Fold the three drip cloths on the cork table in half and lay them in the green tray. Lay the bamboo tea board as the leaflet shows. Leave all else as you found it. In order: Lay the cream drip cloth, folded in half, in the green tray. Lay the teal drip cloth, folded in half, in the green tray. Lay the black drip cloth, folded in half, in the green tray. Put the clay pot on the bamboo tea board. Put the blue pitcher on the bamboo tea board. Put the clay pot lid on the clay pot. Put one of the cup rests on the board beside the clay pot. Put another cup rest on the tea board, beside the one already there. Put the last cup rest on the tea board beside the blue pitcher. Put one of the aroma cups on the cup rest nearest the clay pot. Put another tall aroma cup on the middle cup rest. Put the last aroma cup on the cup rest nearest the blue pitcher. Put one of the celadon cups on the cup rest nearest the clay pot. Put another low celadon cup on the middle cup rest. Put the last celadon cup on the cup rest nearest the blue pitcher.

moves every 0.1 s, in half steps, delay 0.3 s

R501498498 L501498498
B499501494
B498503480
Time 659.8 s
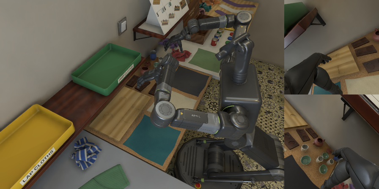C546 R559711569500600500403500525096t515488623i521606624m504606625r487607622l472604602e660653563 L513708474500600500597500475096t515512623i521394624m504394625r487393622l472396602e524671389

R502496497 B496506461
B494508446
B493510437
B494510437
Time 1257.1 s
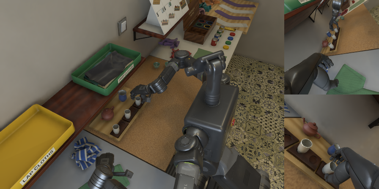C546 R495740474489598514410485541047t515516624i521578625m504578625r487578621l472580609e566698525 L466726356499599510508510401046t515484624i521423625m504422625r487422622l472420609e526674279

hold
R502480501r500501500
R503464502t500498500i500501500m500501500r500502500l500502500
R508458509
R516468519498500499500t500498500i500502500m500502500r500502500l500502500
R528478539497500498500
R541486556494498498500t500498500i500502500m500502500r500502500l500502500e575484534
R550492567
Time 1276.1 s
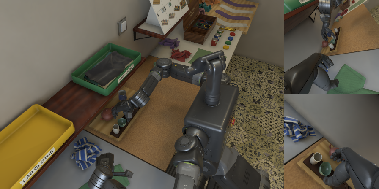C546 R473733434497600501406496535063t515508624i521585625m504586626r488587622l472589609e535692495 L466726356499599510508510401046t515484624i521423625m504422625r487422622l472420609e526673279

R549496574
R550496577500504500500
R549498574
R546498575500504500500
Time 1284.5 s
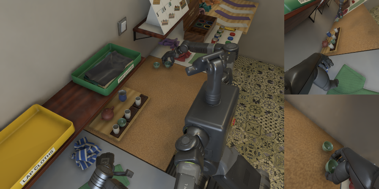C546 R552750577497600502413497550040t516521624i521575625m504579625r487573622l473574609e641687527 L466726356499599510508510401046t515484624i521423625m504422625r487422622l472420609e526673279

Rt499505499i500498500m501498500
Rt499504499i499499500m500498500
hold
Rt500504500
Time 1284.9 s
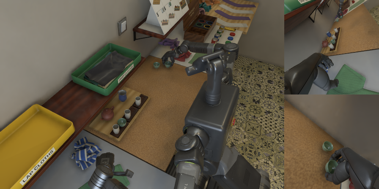C546 R552750577497600502413497550041t515520624i521574625m504578625r487572622l473573609e641687527 L466726356499599510508510401046t515484624i521423625m504422625r487422622l472420609e526673279

Rt500505500
Rt500507499i500498499m500497499
R500484497t500506499i500498500
R499458492t500504499m500498500
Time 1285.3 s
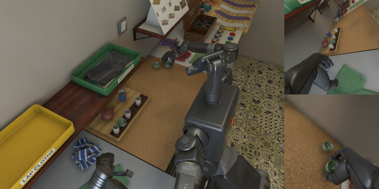C546 R552750577497600502413497550042t515519624i521574625m504578625r487572622l473573609e641687527 L466726356499599510508510401046t515484624i521423625m504422625r487422622l472420609e526673279

R496444482t500504499
R491454468500498500500
R481470456500496500500
R473478442500494500500
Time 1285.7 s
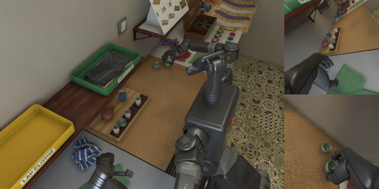C546 R552745577497600502414496550042t515519624i521574626m504578625r487572622l473573609e642686527 L466726356499599510508510401046t515484624i521423625m504422625r487422622l472420609e526673279

R466482432
R465484424500496500500
R460486420500494500500
R460488423
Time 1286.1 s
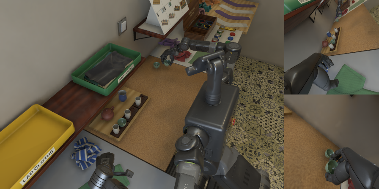C546 R548739567497600502412496548042t515519624i521574626m504578626r487572622l473573609e643685526 L466726356499599510508510401046t515484624i521423625m504422625r487422622l472420609e526673279

R459488424498494499500
R463486430
R463484432500494500500
R465486436500496500500
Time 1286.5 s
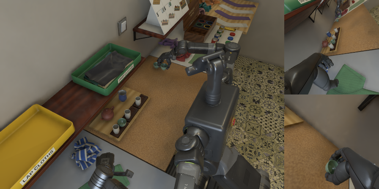C546 R541737552497600502411496545042t515519624i521574626m504578626r487572622l473573609e642686527 L466726356499599510508510401046t515484624i521423625m504422625r487422622l472420609e526673279

R464486435500496500500
R465486436498496499500
R465486436498496499500
R465486436500496500500e459504514
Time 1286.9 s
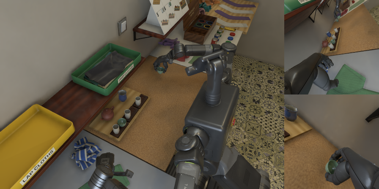C546 R533734539497600502410496542042t515519624i521574626m504578626r487572622l473573609e637688529 L466726356499599510508510401046t515484624i521423625m504422625r487422622l472420609e526673279

R464486435500496500500
R464488435500494500500
R464490435
R464488438500496500500
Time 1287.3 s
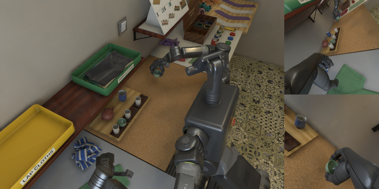C546 R526732526497600502408497540042t515519624i521574626m504578626r487572622l473573609e629690532 L466726356499599510508510401046t515484624i521423625m504422625r487422622l472420609e526673279

R464488438500496500500
R465490436500496500500
R464494435499496502500
R464494435499496502500e432504501
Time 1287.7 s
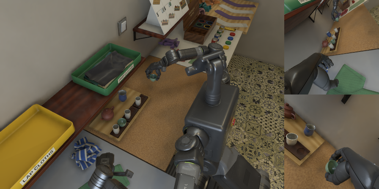C546 R519729514497600502407497537042t515519624i521574626m504578626r487572622l473573609e617691535 L466726356499599510508510401046t515484624i521423625m504422625r487422622l472420609e526673279

R462494437e422500497
R464494438
R462496437
R462494437
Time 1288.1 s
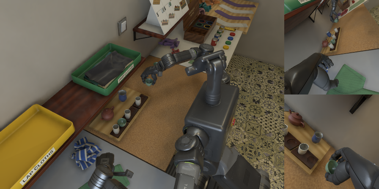C546 R512728501497600501406497535042t515519624i521574626m504578626r487572622l473573609e604693535 L466726356499599510508510401046t515484624i521423625m504422625r487422622l472420609e526673279

R462494437
R462496437
R461496438
R462496437e423496470
